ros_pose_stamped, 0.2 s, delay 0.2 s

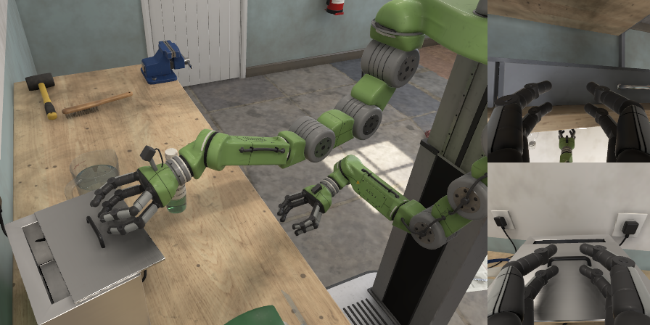R 869 -40 1124, 95 20 -23, 20 -98 0, 32, tips 18 -24 147, 18 24 147, -18 24 147, -18 -24 147. L 372 -145 816, 91 19 -37, -21 98 0, 50, tips 18 33 147, 18 -33 147, -18 -33 147, -18 33 147. Camera 871 586 1683, -34 -73 -60, -91 41 2
right_pose: {position: {x: 0.8687, y: -0.0399, z: 1.1240}, orientation: {x: -0.779, y: -0.079, z: -0.618, w: 0.064}}
right_gripper: {position: 0.0316}
right_thumb: {thumb_x: 0.0183, thumb_y: -0.0238, thumb_z: 0.1468}
right_index: {index_x: 0.0184, index_y: 0.0238, index_z: 0.1468}
right_middle: {middle_x: -0.0184, middle_y: 0.0239, middle_z: 0.1470}
right_ring: {ring_x: -0.0184, ring_y: -0.0243, ring_z: 0.1471}
left_pose: {position: {x: 0.3722, y: -0.1447, z: 0.8160}, orientation: {x: -0.087, y: 0.824, z: 0.058, w: 0.556}}
left_gripper: {position: 0.0496}
left_thumb: {thumb_x: 0.0182, thumb_y: 0.0328, thumb_z: 0.1467}
left_index: {index_x: 0.0184, index_y: -0.0328, index_z: 0.1465}
left_middle: {middle_x: -0.0184, middle_y: -0.0330, middle_z: 0.1467}
left_ring: {ring_x: -0.0184, ring_y: 0.0327, ring_z: 0.1468}

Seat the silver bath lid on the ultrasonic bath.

right_pose: {position: {x: 0.8818, y: -0.0368, z: 1.1244}, orientation: {x: -0.780, y: -0.080, z: -0.618, w: 0.063}}
right_gripper: {position: 0.0317}
right_index: {index_x: 0.0184, index_y: 0.0239, index_z: 0.1467}
right_middle: {middle_x: -0.0184, middle_y: 0.0240, middle_z: 0.1469}
right_ring: {ring_x: -0.0184, ring_y: -0.0244, ring_z: 0.1471}
left_pose: {position: {x: 0.3724, y: -0.1447, z: 0.8159}, orientation: {x: -0.087, y: 0.824, z: 0.059, w: 0.556}}
left_gripper: {position: 0.0497}
left_index: {index_x: 0.0184, index_y: -0.0329, index_z: 0.1465}
left_middle: {middle_x: -0.0184, middle_y: -0.0331, middle_z: 0.1470}
left_ring: {ring_x: -0.0184, ring_y: 0.0328, ring_z: 0.1467}
